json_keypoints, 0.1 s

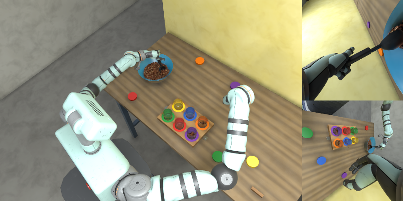R 618 -214 328, 61 -20 -77, -23 88 -41, 26, tips 13 20 104, 17 59 105, 4 59 105. L 667 383 187, 83 31 -46, -48 82 -31, 0, tips 55 -80 67, 19 -34 51, 4 -35 46. Base. Camera 58 -500 1292, 26 49 -83, 76 -63 -13
{"right": {"points": [544.4, -190.7, 420.2, 623.1, -234.9, 337.8, 612.2, -194.0, 318.5], "thumb": [12.6, 20.0, 104.2], "index": [17.3, 58.9, 105.2], "middle": [3.9, 59.1, 104.8]}, "left": {"points": [567.0, 346.0, 242.2, 661.9, 391.4, 183.6, 671.5, 375.0, 189.9], "thumb": [55.1, -80.4, 66.5], "index": [18.9, -34.0, 50.9], "middle": [4.4, -35.5, 46.3]}, "base": [0.0, 0.0, 0.000]}

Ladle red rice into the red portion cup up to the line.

{"right": {"points": [544.3, -190.4, 420.2, 623.0, -234.5, 337.8, 612.2, -194.1, 318.7], "thumb": [12.2, 20.1, 104.6], "middle": [3.9, 58.9, 104.8]}, "left": {"points": [563.0, 366.3, 267.7, 658.3, 408.1, 207.1, 667.9, 392.1, 214.4], "thumb": [54.3, -80.3, 67.4], "index": [19.5, -35.7, 47.7], "middle": [4.4, -39.2, 44.1]}, "base": [0.1, 0.1, 0.000]}
